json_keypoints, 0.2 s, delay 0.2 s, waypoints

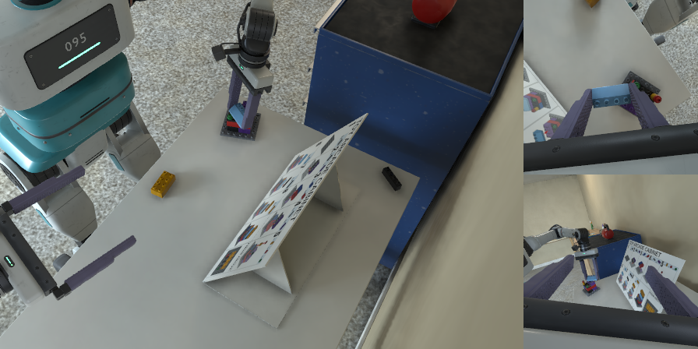R 456 -198 1127, 11 99 -7, 92 -13 -37, 128. L 340 260 882, -6 -18 -98, -94 34 0, 63. Base. Camera 900 -369 1824, -35 46 -82, 76 65 4
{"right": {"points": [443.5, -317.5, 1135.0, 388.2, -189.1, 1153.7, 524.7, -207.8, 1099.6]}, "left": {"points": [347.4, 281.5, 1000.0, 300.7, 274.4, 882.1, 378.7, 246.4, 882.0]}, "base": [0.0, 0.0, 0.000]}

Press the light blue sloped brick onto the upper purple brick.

{"right": {"points": [443.1, -317.4, 1135.5, 387.9, -189.1, 1154.2, 524.4, -207.8, 1100.1]}, "left": {"points": [340.6, 304.5, 1000.6, 297.1, 308.4, 883.1, 355.1, 264.3, 882.7]}, "base": [0.2, 0.0, 0.000]}
